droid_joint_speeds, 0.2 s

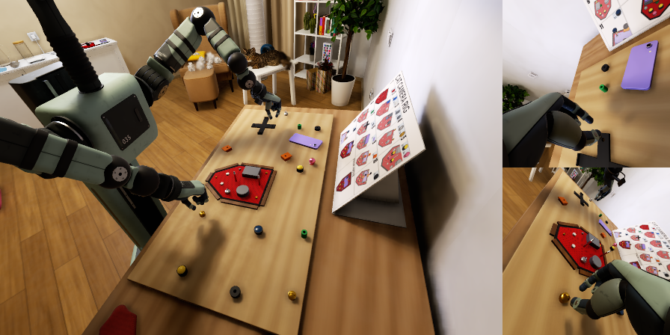R joints 144 30 16 135 0 4 -66, 391 -118 67, 0 0 -100, 54 84 -1, 6, tips 13 25 104, 13 52 105, 6 37 62, -8 34 55. L joints 140 44 25 114 61 15 10, 490 383 83, 0 0 -100, -72 -69 0, 6, tips 12 -26 105, 13 -52 106, 6 -37 62, -8 -34 55. Torso joints 653. Base. Camera 743 -467 590, -32 68 -66, 94 33 -11

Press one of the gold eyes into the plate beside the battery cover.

[0.01, 0.00, 0.00, 0.00, 0.00, 0.00, 0.01, 0.93, 0.000, 0.000, 0.005, 0.000, 0.006, 0.005, 0.000, 0.000, 0.000, 0.000, 0.000, 0.000, -0.08, 0.36, -0.23, -0.74, -0.12, -0.10, -0.59, 0.92, 0.000, 0.000, 0.000, 0.000, 0.000, 0.000, 0.000, 0.000, 0.000, 0.000, 0.000, 0.000, -0.003, 0.000, 0.000, 0.00]
